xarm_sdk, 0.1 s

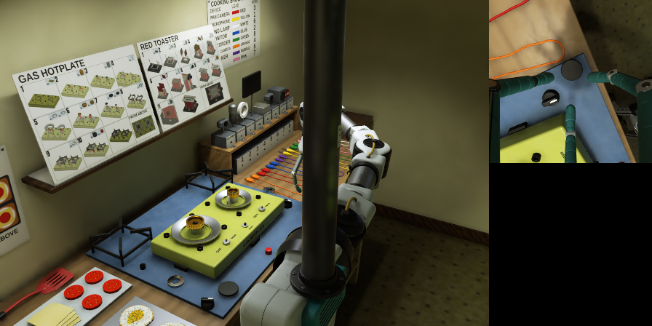R 355 -818 97, 0 0 -100, -57 82 0, 56, tips 0 -34 199, 30 17 199, -29 17 200. Base. Camera -215 536 914, 47 -76 -44, -85 -52 -1
arm.set_servo_cartesian([355.2, -818.2, 96.6, 179.9, 0.2, -145.6])
arm.set_gripper_position(271)
arm.move_thumb(0.0, -34.1, 199.1)
arm.move_index(29.8, 17.4, 199.3)
arm.move_middle(-29.3, 17.3, 199.5)
base.move(0.0, 0.0, 0.0)

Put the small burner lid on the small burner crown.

arm.set_servo_cartesian([348.5, -824.9, 57.6, 180.2, 0.0, -145.4])
arm.set_gripper_position(272)
arm.move_thumb(0.0, -34.3, 199.1)
arm.move_index(30.0, 17.5, 199.3)
arm.move_middle(-29.5, 17.5, 199.6)
base.move(0.0, 0.1, 0.0)
